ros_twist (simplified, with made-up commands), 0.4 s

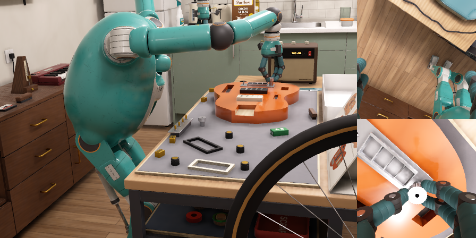R 583 11 945, 0 0 -100, 81 59 0, 12, tips 0 -16 145, 12 14 145, -12 12 146. L 289 452 1055, 0 0 -100, 34 -94 0, 126, tips 0 75 145, 12 -74 147, -12 -74 147. Base. Camera 468 -1771 1324, -14 95 -29, 99 13 -4

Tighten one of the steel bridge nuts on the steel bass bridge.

right_twist: {linear: {x: -0.001, y: -0.002, z: -0.001}, angular: {x: 0.00, y: 0.00, z: -0.01}}
right_gripper: {position: 0.000}
right_thumb: {thumb_x: 0.000, thumb_y: 0.000, thumb_z: 0.000}
right_index: {index_x: 0.000, index_y: 0.000, index_z: 0.000}
right_middle: {middle_x: 0.000, middle_y: 0.000, middle_z: 0.000}
left_twist: {linear: {x: 0.000, y: 0.000, z: 0.000}, angular: {x: 0.00, y: 0.00, z: 0.00}}
left_gripper: {position: 0.126}
left_thumb: {thumb_x: 0.000, thumb_y: 0.000, thumb_z: 0.000}
left_index: {index_x: 0.000, index_y: 0.000, index_z: 0.000}
left_middle: {middle_x: 0.000, middle_y: 0.000, middle_z: 0.000}
cmd_vel: {linear: {x: 0.000, y: 0.000}, angular: {z: 0.000}}
